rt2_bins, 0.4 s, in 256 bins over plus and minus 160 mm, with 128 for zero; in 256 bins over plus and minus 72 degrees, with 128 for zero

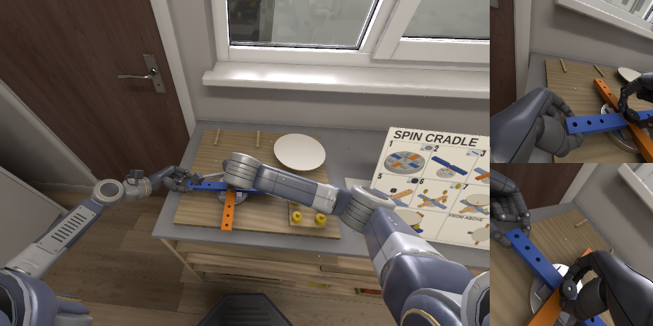R 476 46 68, 0 -1 -100, 98 20 0, 27, tips 15 25 124, 24 67 125, 6 68 125, -10 42 56, -22 41 51. L 484 187 49, -2 -80 -60, -100 3 0, 13, tips 16 -27 124, 16 -66 125, 6 -45 63, -10 -43 56, -22 -42 51. Base. Head 0 50. Camera 111 1 605, 65 0 -76, 0 -100 0

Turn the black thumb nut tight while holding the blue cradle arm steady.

0 128 128 128 128 128 157 160 128 125 128 128 131 128 128 131 128 128 126 133 128 126 132 128 128 128 128 128 128 255 128 128 128 128 128 128 128 128 128 128 128 128 128 128 128 128 128 128 128 128
